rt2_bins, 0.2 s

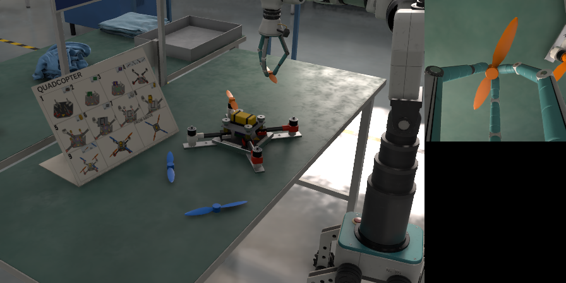R 485 -91 137, 1 -1 -100, 91 41 0, 15, tips 0 -20 199, 9 5 199, -10 6 199. Base. Camera 52 1594 817, 32 -81 -49, -93 -36 0

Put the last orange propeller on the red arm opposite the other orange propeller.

0 117 135 128 128 128 130 254 128 128 128 128 128 128 128 128 128 128 128 128
